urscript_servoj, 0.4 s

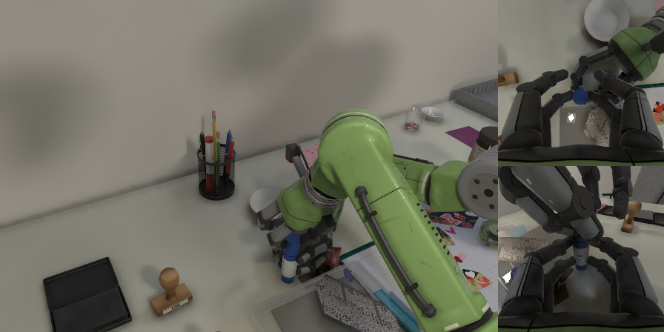R joints 34 -8 49 34 121 -136 29, 462 -185 42, 21 95 -24, 98 -21 1, 19, tips 19 -17 146, 18 18 146, -18 16 146, -18 -16 146. L joints -43 24 -2 101 143 118 -138, 474 -191 99, 29 -34 -90, -79 -61 -2, 37, tips 18 27 147, 18 -27 147, -18 -17 144, -18 17 145. Torso joints 653. Camera 422 312 566, 20 -80 -56, -96 -26 3
servoj([0.6004, -0.1427, 0.8508, 0.5960, 2.1104, -2.3677, 0.5139]) # right
rq_move(218) # right
set_thumb([0.019, -0.017, 0.146]) # right
set_index([0.018, 0.018, 0.146]) # right
set_middle([-0.018, 0.016, 0.146]) # right
set_ring([-0.018, -0.016, 0.146]) # right
servoj([-0.7565, 0.4127, -0.0375, 1.7588, 2.4949, 2.0611, -2.4074]) # left
rq_move(179) # left
set_thumb([0.018, 0.027, 0.147]) # left
set_index([0.018, -0.027, 0.147]) # left
set_middle([-0.018, -0.017, 0.144]) # left
set_ring([-0.018, 0.017, 0.145]) # left
set_torso([0.653])

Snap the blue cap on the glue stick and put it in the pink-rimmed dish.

servoj([0.6000, -0.1397, 0.8483, 0.5946, 2.1085, -2.3664, 0.5128]) # right
rq_move(247) # right
set_thumb([0.019, 0.001, 0.139]) # right
set_index([0.019, -0.009, 0.134]) # right
set_middle([-0.017, -0.011, 0.132]) # right
set_ring([-0.017, 0.008, 0.135]) # right
servoj([-0.7577, 0.4095, -0.0450, 1.7501, 2.5092, 2.0342, -2.3927]) # left
rq_move(180) # left
set_thumb([0.018, 0.026, 0.147]) # left
set_middle([-0.018, -0.004, 0.139]) # left
set_ring([-0.018, 0.003, 0.139]) # left
